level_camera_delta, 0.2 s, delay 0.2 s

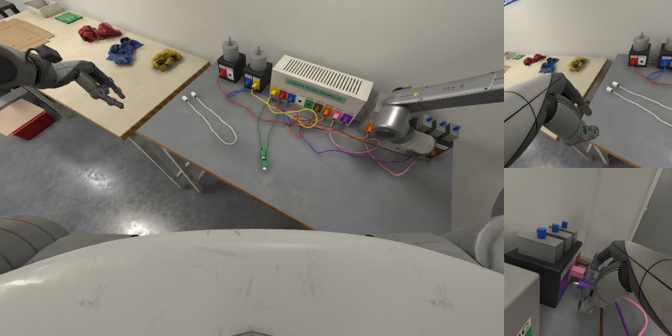R 592 525 357, 43 87 23, 81 -26 -52, 0, tips 18 39 122, 23 63 124, 7 48 68, -11 47 60. L -390 340 409, 33 94 9, 26 0 -97, 11, tips 15 -31 135, 17 -70 136, 7 -47 81, -11 -43 72. Base. Head 0 62. Camera 1390, 0 88 47, 100 0 0

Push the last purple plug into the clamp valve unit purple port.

R502508503500500500499t502509497i498492496m500501500r500500499 L500500500500500500501t499500500i499500500m500500499r500500500 B500500500
